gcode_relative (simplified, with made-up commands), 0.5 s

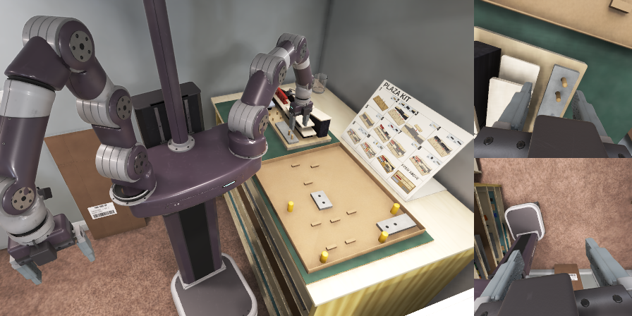R 246 -369 352, 0 0 -100, 0 -100 0, 94. L -166 595 122, 0 0 -100, -7 -100 0, 62. Base. Camera 697 -181 919, -67 34 -66, 47 88 -2

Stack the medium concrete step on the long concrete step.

T1 G91 G1 X0.9 Y0.1 Z-0.1
T2 G91 G1 X120.7 Y0.3 Z-12.5 A0.1 B0.0 C17.3 S61.5
